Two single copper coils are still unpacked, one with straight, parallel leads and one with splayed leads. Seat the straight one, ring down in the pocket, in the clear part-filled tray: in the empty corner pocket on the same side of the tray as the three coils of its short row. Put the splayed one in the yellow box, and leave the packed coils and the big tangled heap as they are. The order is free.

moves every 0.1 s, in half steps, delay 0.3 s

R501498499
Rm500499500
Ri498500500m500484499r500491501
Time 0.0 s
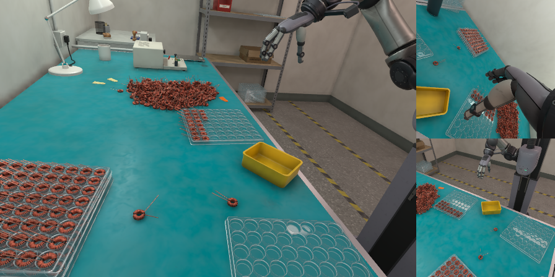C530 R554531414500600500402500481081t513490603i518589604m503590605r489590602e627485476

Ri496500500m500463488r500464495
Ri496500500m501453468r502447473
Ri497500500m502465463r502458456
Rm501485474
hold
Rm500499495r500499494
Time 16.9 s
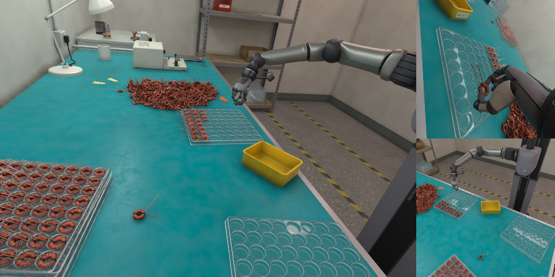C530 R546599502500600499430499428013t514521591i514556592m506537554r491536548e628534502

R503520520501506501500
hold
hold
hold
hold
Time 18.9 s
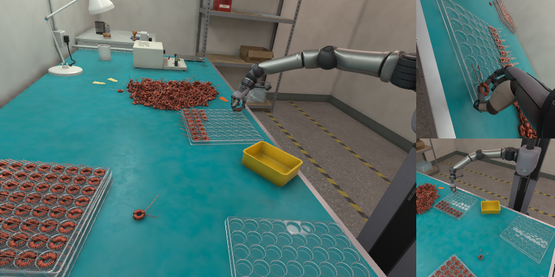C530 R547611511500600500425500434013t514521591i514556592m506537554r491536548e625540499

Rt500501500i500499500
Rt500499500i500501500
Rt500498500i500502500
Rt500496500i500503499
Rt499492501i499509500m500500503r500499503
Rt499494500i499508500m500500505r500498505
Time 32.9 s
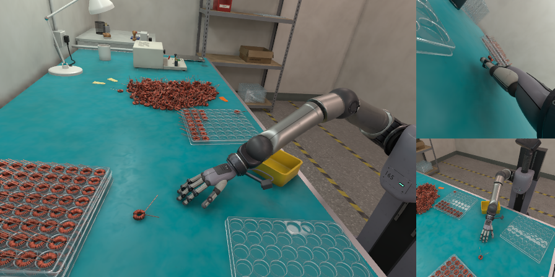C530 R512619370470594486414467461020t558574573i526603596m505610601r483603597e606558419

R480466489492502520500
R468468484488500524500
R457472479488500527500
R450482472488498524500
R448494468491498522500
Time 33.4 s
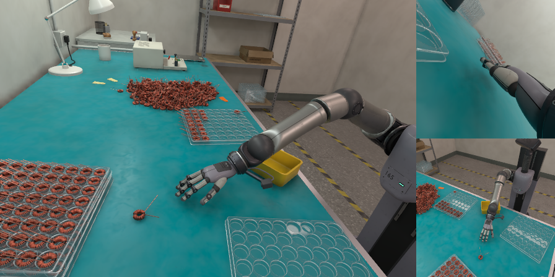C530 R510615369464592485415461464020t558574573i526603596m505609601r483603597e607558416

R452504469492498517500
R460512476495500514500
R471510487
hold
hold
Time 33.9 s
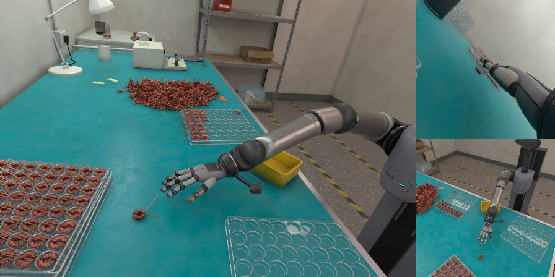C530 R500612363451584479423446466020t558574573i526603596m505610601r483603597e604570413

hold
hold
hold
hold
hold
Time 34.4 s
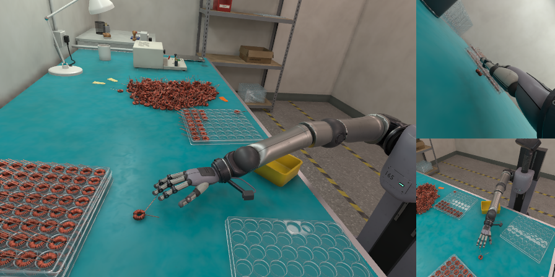C530 R496613362447582478425443467020t558574573i526603596m505610601r483603597e602581414

R501498501
R503498503
hold
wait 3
R503502500
R503506500
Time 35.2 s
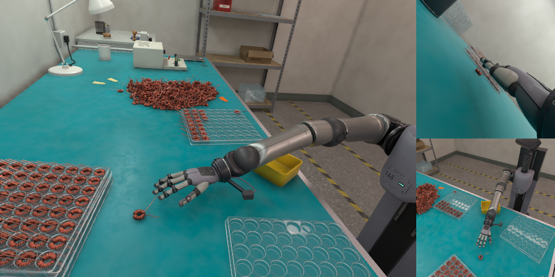C530 R496613362447582478425443467020t558574573i526603596m505610601r483603597e602580414

R503510500500500497500
R503512500
R503514503501502496500
R506514505503502494500
R507514507503500494500
R507514507504500493500
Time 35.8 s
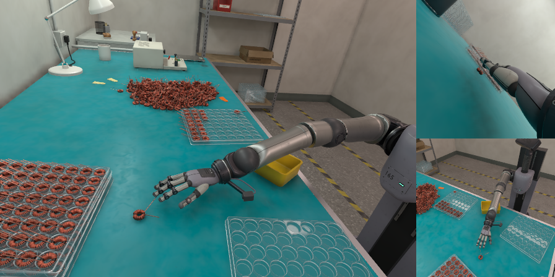C530 R496615362448583477424444467020t558574573i526603596m505610601r483603597e602581414

R507516507504500493500
R506516505504500493500
R507514504504500493500
R504512504504500493500
hold
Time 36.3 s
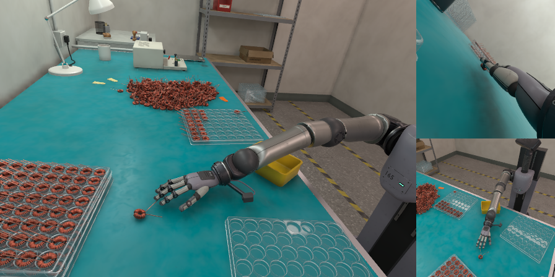C530 R497618363452585479422447467020t558574573i526603596m505610601r483603597e602580415

R501504501
hold
hold
hold
R506500500
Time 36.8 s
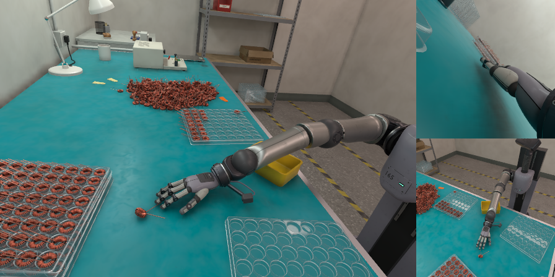C530 R498621364455587481420452465020t558574573i526603596m505610601r483603597e601582415

R508500500
R513498498501500499500
R516496498500500497500
R520496497501498496500
R524494498503498494500
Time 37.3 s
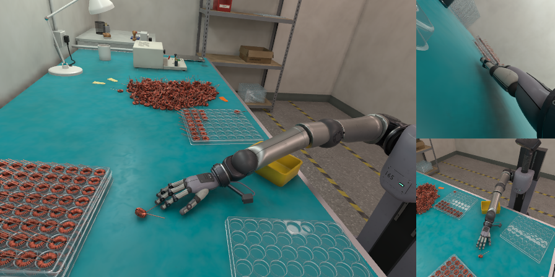C530 R498621364455588481420452465021t558574573i526603596m505610601r483603597e602580415

R525494496504498493500
R527492495504498493500
R527494495504498493500
R524494495503498494500
hold
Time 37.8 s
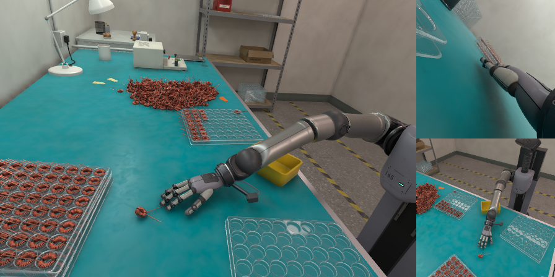C530 R502621364458589482418455464020t558574573i526603596m505610601r483603597e603572415

hold
hold
hold
R503486500499500501500
R504472501499500504500
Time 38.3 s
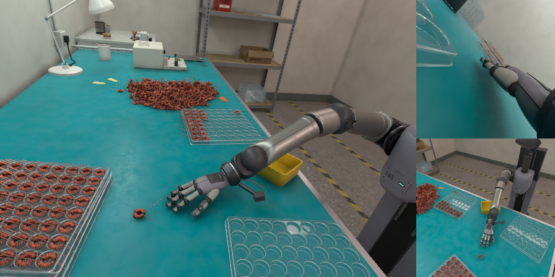C530 R506620363461591483417458463020t558574573i526603596m505610601r483603597e604569414

R503458500496500507500
R501452499496500510500
R494456497495500511500
R487464493493500513500
R478478488493500513500
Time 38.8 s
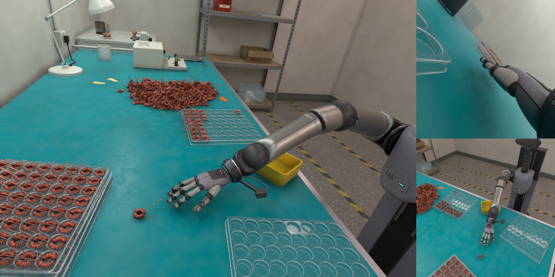C530 R506616363459590482418456463020t558574573i526603596m505610601r483603597e605566414

R471494484495500511500
R470506483496500510500
R468510487496500510500
R479508494
hold
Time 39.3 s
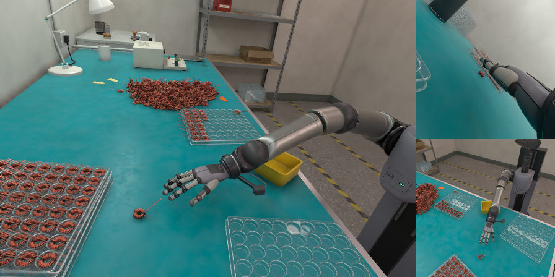C530 R502611361452585479422448465020t558574573i526603596m505610601r483603597e605567413

hold
hold
hold
hold
R501504499
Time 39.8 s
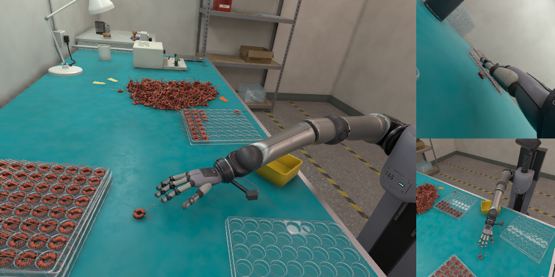C530 R498613360449583477424445466020t558574573i526603596m505610601r483603597e603578413

R503510500
R503514500501500499500
R503514500
R504516501501500496500
R507516504503500494500
R509516505503500494500
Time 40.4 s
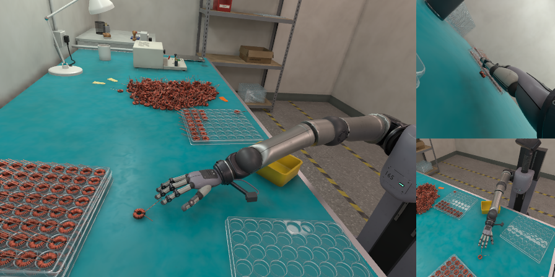C530 R498615360450584478424445465020t558574573i526603596m505610601r483603597e603579413

R510516504504500493500
R510516504504500493500
R509516505504500493500
R507516504504500493500
R506514503503500494500
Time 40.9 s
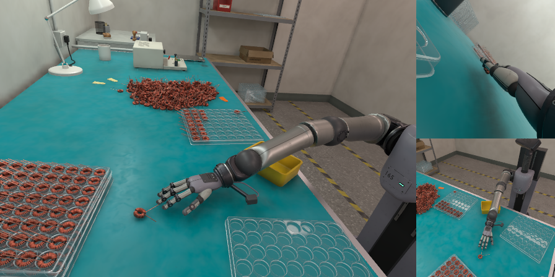C530 R500618361453586479422449464020t558574573i526603596m505610601r483603597e602579413

hold
hold
hold
hold
hold
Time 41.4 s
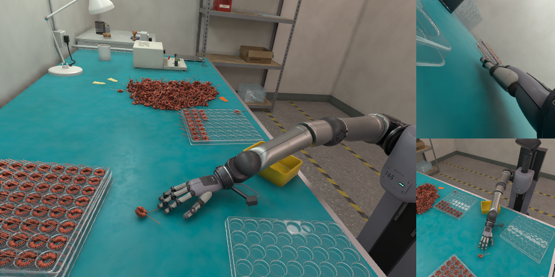C530 R500621361456588481420452464021t558574573i526603596m505611601r483603597e602579414

hold
R501502499m500498501
Rm500498502
hold
Rm501497502
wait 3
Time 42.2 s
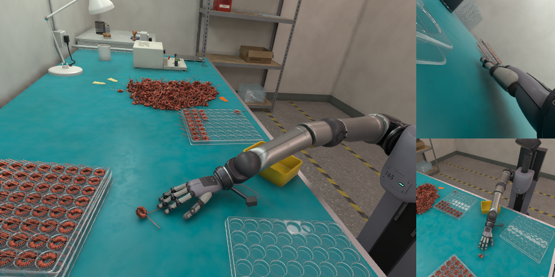C530 R500622361456588481420452464021t558574573i526603596m504611601r483603597e602580414

Rm501497501
hold
R510496501501500499500
R520492505
R536482512501500496500
R550472522503500494500
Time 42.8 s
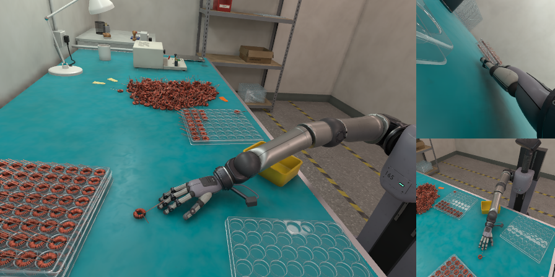C530 R500622361456588481420452464021t558574573i526603596m505610601r483603597e602580414

R562452531504500493500m500499501
R573432533504500493500m500501500
R587418524501502490500m499502499
R604414509495504485500
R617422495488506478500
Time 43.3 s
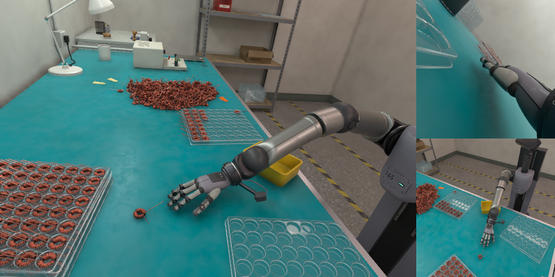C530 R508617364459589482419455463020t558574573i526603596m505608602r483604597e608559413

R627432482479510472500
R634444472473512467500
R638454465469514463500
R639466463468514461500
R640476462468514461500
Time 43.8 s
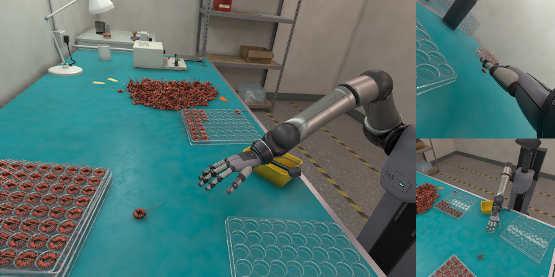C530 R527603365467592478413462468020t558574573i526603596m504610601r483604597e621540414

R640488462466514463500
R637498462468514464500
R629506465469514466500
R615510468474512470500
R597512473478510474500
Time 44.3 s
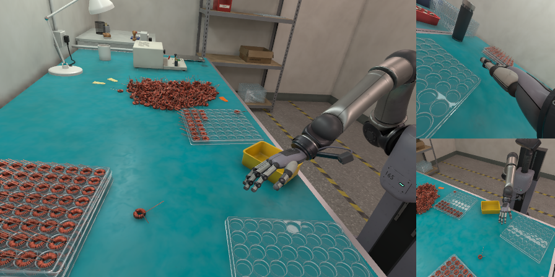C530 R557596357488590458403480485020t558574573i526603596m504610601r483604597e640526417

R580510479482508478500
R558508485488506483500
R532504492493502490500
hold
R504500498
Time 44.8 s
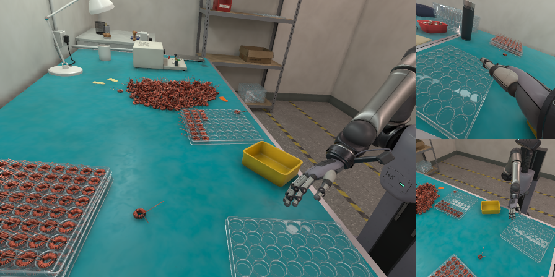C530 R578598350500583444400497495020t558574573i526603596m504610601r483604597e649522418

hold
hold
Rt501498501i499499500m500499501
Rt505482512i496496503m500481506r501492504
Rt495453527i492492505m499449500r504462505
Rt468431530i490489506m500435476r508435483
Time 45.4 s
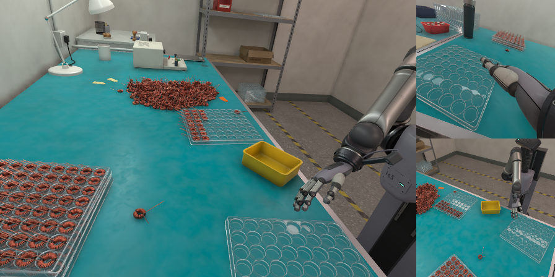C530 R581598350503581442400500495020t558574573i526603596m504610601r483604597e649522418

Rt457437519i492489505m501451458r507443458
Rt465460505i495493503m502478464r506471459
Rt483481498m501495484r501494477
Rt490491497m500498494r500499493
Rt493495498m500500497r500500496
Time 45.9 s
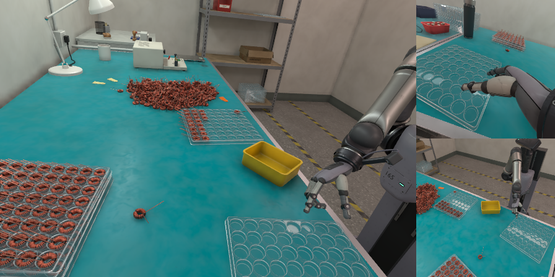C530 R581598350503581442400500495044t536510606i515592603m504542582r491539582e649522419

R500504500t495510500i500492501r500501497
R500516500t498515501i500489501
R500530500t499508501i500488501
R500542500t499506500i499494500
R500544500i500498500
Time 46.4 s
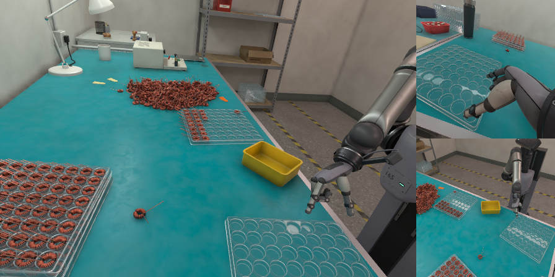C530 R581598350503581442400500495051t513496604i513584605m505537563r492534556e649522418

R500542500t500508500i500495500m500500498r500500498
R501532501t500502500i500497500m500500499r500500499
R501524501t500506500i500493500m500500499r500500499
R501518501t500498500i500501500m500500501r500500501
R500514500i500502500
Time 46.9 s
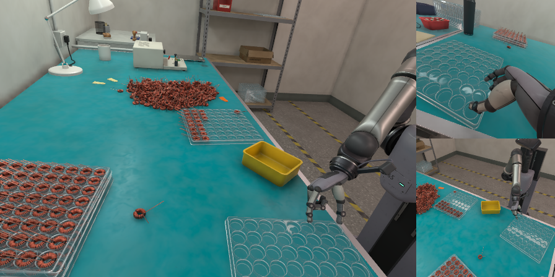C530 R580606350503581442400500495035t513507604i513573605m505537562r492534555e646525415

R501510499
R501506499
hold
hold
R500500500
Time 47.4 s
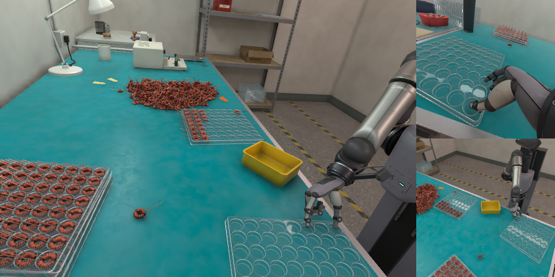C530 R581609350503581442400500495036t513506605i513573605m505537563r492534556e645526413

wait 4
R500498500
hold
hold
R499502499
R499504499
R499508499
hold
R501506499
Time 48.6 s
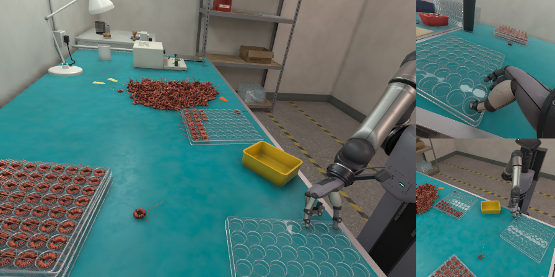C530 R580610350503581442400500495036t513506605i513573605m505537563r492534556e645526413

hold
hold
Rt500504500i500496500
Rt500505500i500495500
Rt500505500i500495500
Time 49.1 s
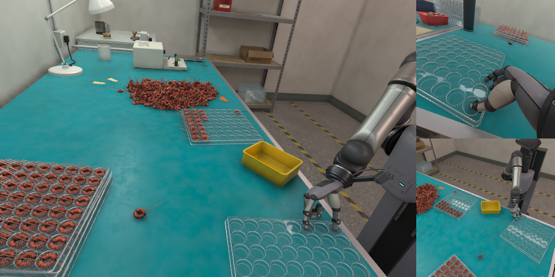C530 R580611350503581442400500495036t513506605i513573605m505537563r492534556e644526413

Rt500504500i500495500
Rt500504500i500495500
Rt499504500i500495500
Rt499504500i500495500
Rt499504500i500495500
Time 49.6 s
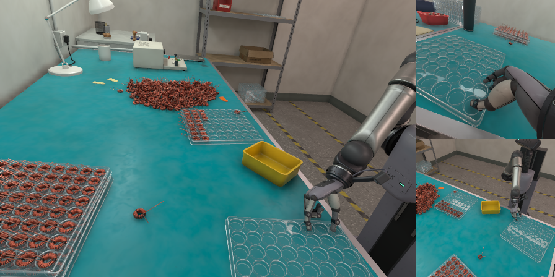C530 R580611350503581442400500495029t513511605i513567605m505537563r492534556e644526412

Rt500504500i500495500
Rt500501500i500500499
Rt500504499i501495499m500500499r500500499
Rt500508498i501491498m500500497r500500497
Rt500509499
Rt499505499i500494499m500500497
R500498500t499503500i500496500m500500497r500500498
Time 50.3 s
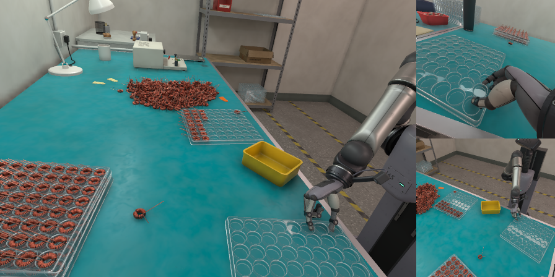C530 R580611350503581442400500495022t513515605i513562605m505537562r492534556e644526412

Rr500500498
Rt500504500r500501498
hold
hold
R499500499
R497500500
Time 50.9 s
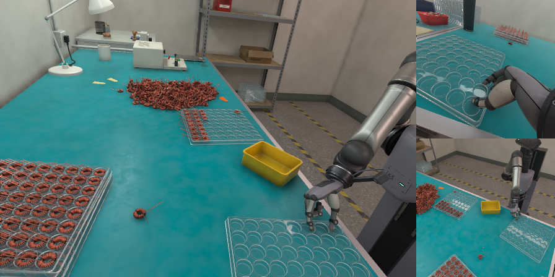C530 R580611350503581442400500495022t513515605i513561606m505537557r492535551e644526413

R494500500
R494500500
hold
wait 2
R489500503500498500500
R476500508500494500500
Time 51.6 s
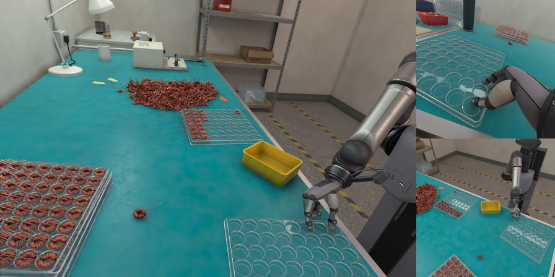C530 R579611350503581442400500495022t513515605i513561606m505537557r492535551e643526413

R461500513500490500500
R448500520500488500500
R437498523500484500500
R427498528500482500500
R420500529500480500500
